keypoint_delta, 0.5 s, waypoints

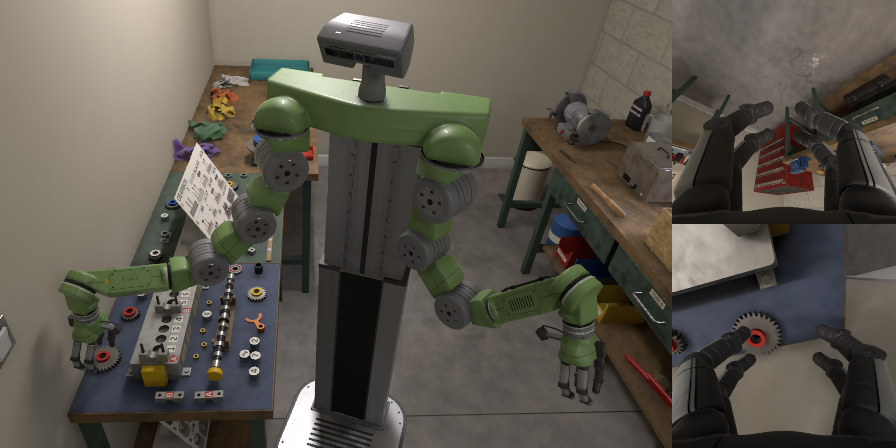R -599 1121 912, -7 100 0, -15 -1 -99, 72, tips 19 -45 147, 18 44 147, -18 43 147, -18 -44 147. L 574 900 674, 27 93 -27, 70 0 71, 23, tips 19 19 147, 18 -20 146, -18 -20 147, -18 20 147. Base. Camera 2023, 3 58 81, 100 -5 0

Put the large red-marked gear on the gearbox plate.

R482526557480500532520501464t500484500i500517500m500517500r500483500 L500500500499500499499500499t500500500i500501500m500500500r500500500
